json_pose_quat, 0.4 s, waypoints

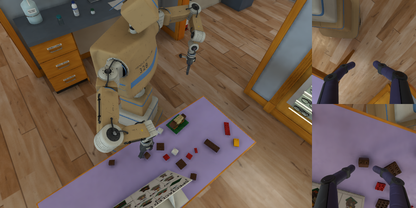R 256 -377 772, 0 0 -100, 27 96 0, 43, tips 0 -30 146, 0 29 146. L 280 343 807, 0 0 -100, -13 99 0, 43, tips 0 31 146, 0 -29 147. Base. Camera 464 -783 1861, -22 56 -80, 92 39 2
{"right": {"position": [0.256, -0.377, 0.772], "rotation": [0.000, 0.135, 0.991, -0.001], "gripper": 0.043, "thumb": [0.000, -0.030, 0.146], "index": [0.000, 0.029, 0.146]}, "left": {"position": [0.280, 0.343, 0.807], "rotation": [0.001, -0.063, 0.998, -0.002], "gripper": 0.043, "thumb": [0.000, 0.031, 0.146], "index": [0.000, -0.029, 0.147]}, "base": [0.000, 0.000, 0.000]}

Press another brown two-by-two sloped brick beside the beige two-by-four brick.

{"right": {"position": [0.256, -0.375, 0.772], "rotation": [0.001, 0.134, 0.991, -0.002], "index": [0.000, 0.030, 0.146]}, "left": {"gripper": 0.044, "index": [0.000, -0.030, 0.147]}}
